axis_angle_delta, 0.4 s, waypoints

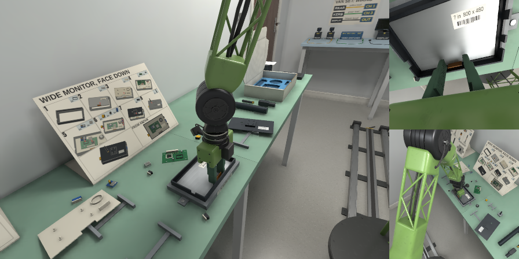R 746 3 819, 0 0 -100, -54 -84 0, 36. Base. Camera 762 425 1246, 7 -85 -52, -100 -4 -8

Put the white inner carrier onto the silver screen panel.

position: 0.0 0.0 1.2; rotation: -0.96 0.11 -0.26 0.3
base: 0.0 0.0 0.0
